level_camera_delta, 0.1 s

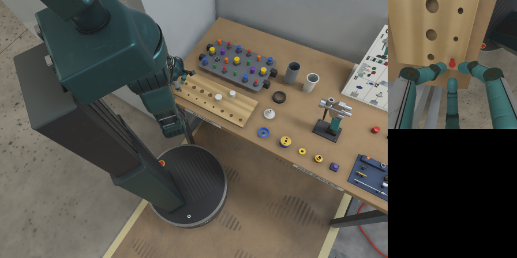R -190 925 676, 0 100 0, -81 0 -58, 23, tips 0 -20 153, 17 10 153, -17 10 152. Base. Camera 981, -11 90 42, 99 13 0

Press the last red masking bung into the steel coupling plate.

R500514500500500500499i500500500m500500499 B500500500
